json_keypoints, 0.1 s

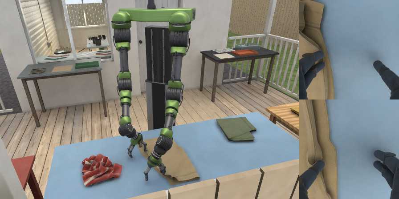R 454 54 828, 0 0 -100, 81 -59 0, 95, tips 0 -57 145, 12 55 147, -12 55 147. L 600 250 829, 0 -1 -100, 81 -59 0, 95, tips 0 57 145, 12 -56 147, -12 -55 146. Base. Camera 1485 671 1857, -80 -39 -45, -42 91 -4
{"right": {"points": [454.5, 53.8, 948.0, 407.8, 87.9, 828.1, 500.5, 19.7, 827.9], "thumb": [0.0, -56.9, 145.5], "index": [11.5, 55.3, 146.7], "middle": [-11.5, 55.3, 146.9]}, "left": {"points": [600.2, 251.1, 949.2, 646.5, 216.5, 829.4, 554.1, 284.5, 828.9], "thumb": [0.0, 56.5, 145.5], "index": [11.5, -55.7, 146.7], "middle": [-11.5, -55.0, 146.5]}, "base": [0.0, 0.0, 0.000]}

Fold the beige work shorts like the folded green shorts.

{"right": {"points": [459.7, 50.9, 946.9, 413.3, 84.8, 826.9, 505.8, 16.6, 826.9], "thumb": [0.0, -56.0, 145.6], "index": [11.5, 55.2, 146.7], "middle": [-11.5, 55.2, 146.8]}, "left": {"points": [603.8, 248.0, 948.8, 650.1, 213.3, 829.1, 557.7, 281.2, 828.6], "thumb": [0.0, 56.3, 145.4], "index": [11.5, -55.1, 146.6], "middle": [-11.5, -55.4, 146.4]}, "base": [0.2, -0.1, 0.000]}
